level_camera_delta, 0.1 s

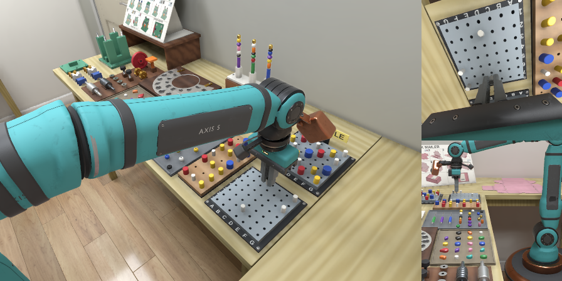R 116 520 457, 0 100 0, -66 0 75, 10. Camera 565, -4 65 76, 100 6 0

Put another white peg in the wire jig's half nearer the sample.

R500511500500500500490
